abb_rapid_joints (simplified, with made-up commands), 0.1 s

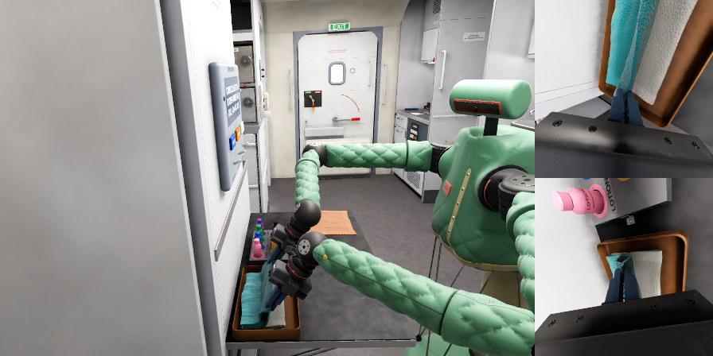R joints 92 14 -98 99 -125 81 1, 813 155 80, 58 -1 -82, -82 1 -58, 4. L joints 79 65 -83 114 57 -67 -36, 815 371 79, 57 0 -82, -82 1 -57, 4. Torso joints 578. Base. Camera 776 1135 694, 4 -95 -31, -100 -2 -5
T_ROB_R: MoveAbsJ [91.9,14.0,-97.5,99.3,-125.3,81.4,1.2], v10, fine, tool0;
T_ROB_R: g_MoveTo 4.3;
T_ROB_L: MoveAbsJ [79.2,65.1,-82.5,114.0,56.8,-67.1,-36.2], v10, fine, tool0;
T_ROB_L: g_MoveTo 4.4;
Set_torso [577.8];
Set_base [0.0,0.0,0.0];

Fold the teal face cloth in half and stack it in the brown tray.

T_ROB_R: MoveAbsJ [91.3,14.1,-98.0,100.4,-126.3,81.7,2.5], v100, fine, tool0;
T_ROB_R: g_MoveTo 1.9;
T_ROB_L: MoveAbsJ [79.4,65.9,-84.1,115.2,55.7,-66.2,-35.0], v80, fine, tool0;
T_ROB_L: g_MoveTo 1.9;
